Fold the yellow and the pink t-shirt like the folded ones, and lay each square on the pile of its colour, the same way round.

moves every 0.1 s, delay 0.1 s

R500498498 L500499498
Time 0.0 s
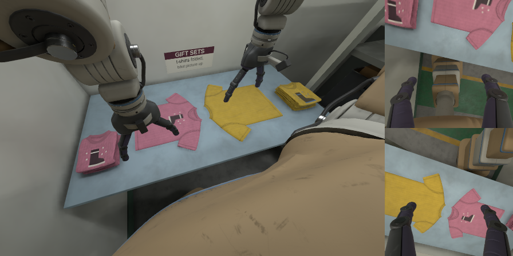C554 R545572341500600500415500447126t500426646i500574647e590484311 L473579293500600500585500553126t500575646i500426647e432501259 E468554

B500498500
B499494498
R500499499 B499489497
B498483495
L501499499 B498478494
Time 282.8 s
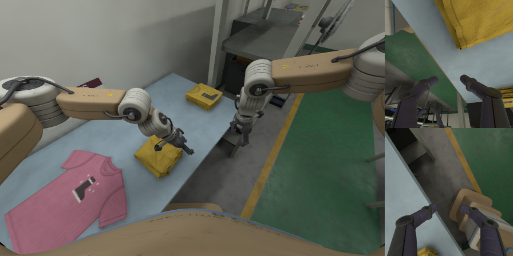C552 R552623331510599503534500406042t500471646i500529646e585527303 L499626323542589519452504587044t500531646i500471646e418547304 E500552

L548497494506507492500e526510501
L550498494505507492500e529513499
L548498494505507493500e529512498
L529498496504505495500
L510499498
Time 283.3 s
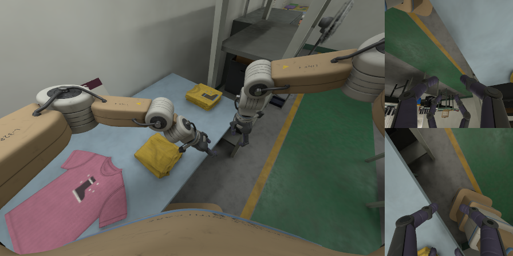C552 R552623331510599503534500406042t500471646i500529646e585527304 L525625321556580521465501594044t500531646i500470646e433553304 E500552

hold
hold
hold
hold
B499501503
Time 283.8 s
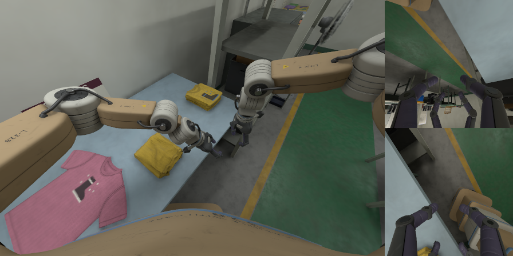C552 R552623331510599503534500406042t500471646i500529646e585527303 L528625321558579521466500594044t500531646i500470646e434553304 E500552

B498502513
R498498498 B496504527
B495505540
B493507552
B491508561
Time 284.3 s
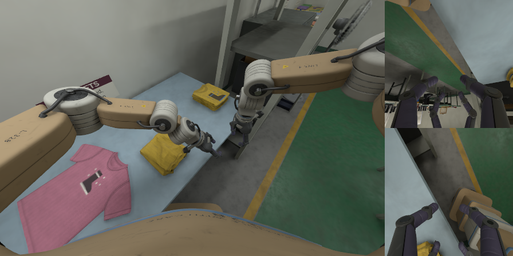C552 R551623331509599503534500406042t500471646i500529646e582527305 L527625321558579521466500594044t500531646i500470646e431553302 E500552

B490510569
B489510574
B489510576
B489510574
B490510570
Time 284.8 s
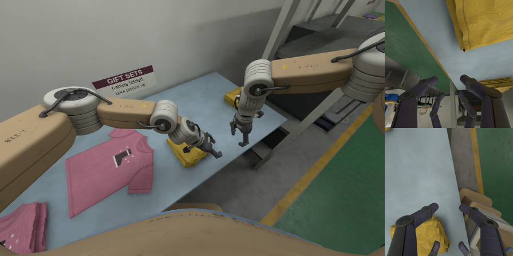C552 R552623331510599503534500406042t500471646i500529646e585527303 L528625320558579521466500594044t500531646i500470646e434553304 E500552

B491509564
B492507556
B493506544
B495504531
B498503517
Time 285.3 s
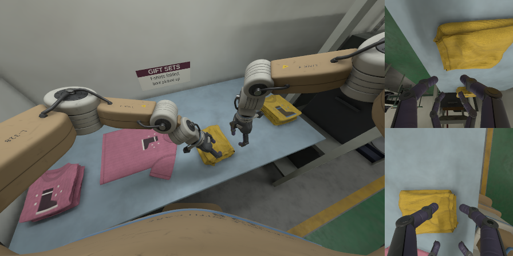C552 R552623331510599503534500406042t500471646i500529646e584527304 L528625321558579521466500594044t500531646i500470646e433553303 E500552

hold
hold
hold
hold
hold
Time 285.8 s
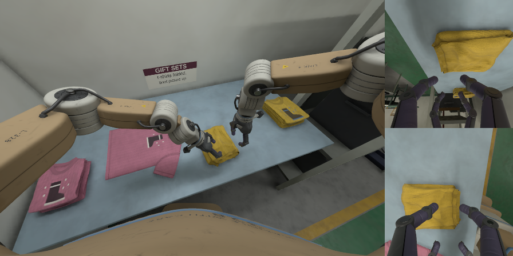C552 R552623331510599503534500406042t500471646i500529646e585527303 L528625321558579521466500594044t500531646i500470646e434553304 E500552

hold
R500505499t500499500i500501500 L499504499
R500512498 L499511499
R501517498 L500516499
R501520498 L500518498
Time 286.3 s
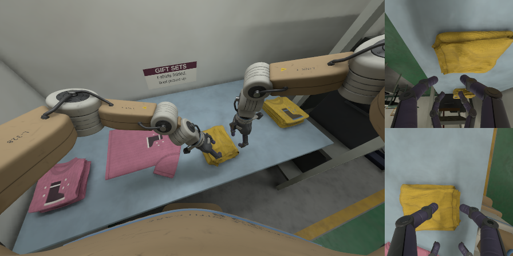C552 R552626331510599503534500406043t500470646i500529646e585529304 L528628321558579521466500594044t500531646i500470646e434555303 E500552

R501522498 L499520498
R501523497501501500500 L499520498500501500500
R501523498 L499521498
R501521498 L499519498
R501517498 L500516498
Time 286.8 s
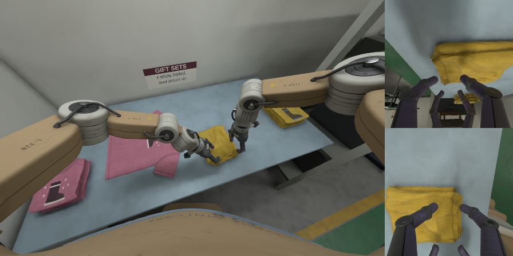C552 R553638330510599503533500406043t500470646i500529646e584538304 L528639320558579520467500594044t500531646i500470646e435562301 E500552

R500514498 L500512499
R500507499 L499507499
hold
hold
R499499498
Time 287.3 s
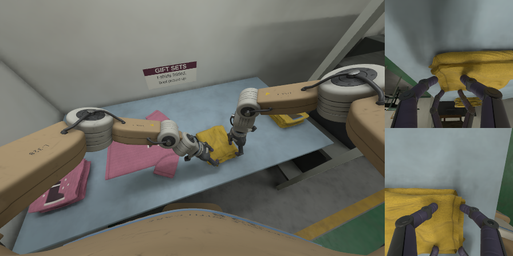C552 R553644330510599504533500406043t500470646i500529646e583542304 L528645320558579520467500594044t500531646i500470646e436566300 E500552

L499499499
R500502499 L499502499
R500506499 L500506499
R499510499 L500510499
R499511499 L499511499
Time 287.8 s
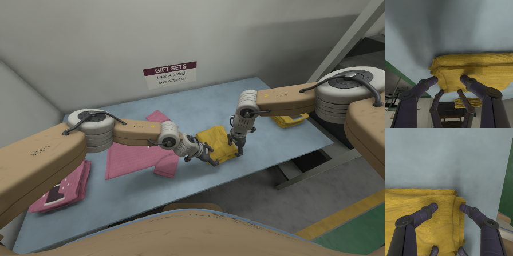C552 R553647330510599504533500406043t500470646i500529646e583543304 L528647320558579520467500594044t500531646i500470646e437567299 E500552

R500510498 L499510499
R500508499 L499508498
L499505498
R499503498t500499501
Lt500499500
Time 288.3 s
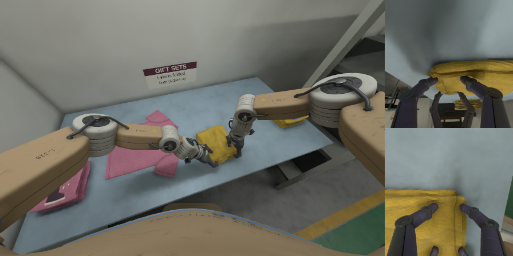C552 R553651331510599504533501405043t500470645i500530646e582547305 L528651321558578521467499594044t500531646i500470646e438570298 E500552

R500502498t500498501
Rt500503501i500496501 Lt500495500i500504500
R499502500t500504501 L499503500
R498502502i500496500 L498503502i500504500
R498503502t500505500i500495500 L498503502t500501500i500504500
R499503502t500505500i500494500 L498503502i500504500
